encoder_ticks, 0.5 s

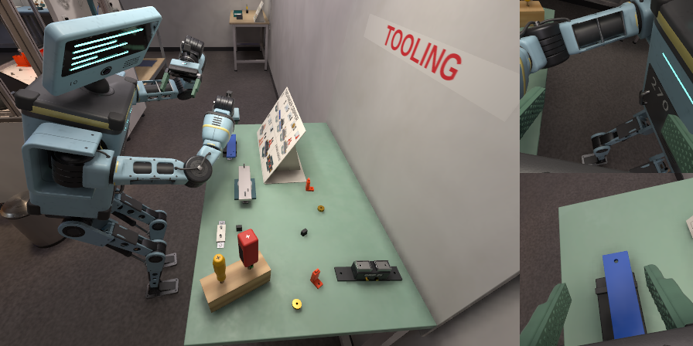R joints 92 -1 -56 78 -112 75 -16, 539 164 998, 11 66 -74, 99 -15 1, 70. L joints 98 29 -34 112 -53 89 -19, 349 56 1215, -40 -76 -52, -91 40 11, 110. Torso joints 421. Base. Camera 424 -882 1590, 19 73 -66, 97 -25 1
3092,2031,1409,2933,774,2896,1865,70,3163,2383,1662,3317,1446,3059,1837,110,421,0,0,2048

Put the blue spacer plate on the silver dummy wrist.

3092,2031,1409,2934,774,2896,1866,70,3163,2383,1662,3318,1446,3058,1837,110,421,-4,-12,2043
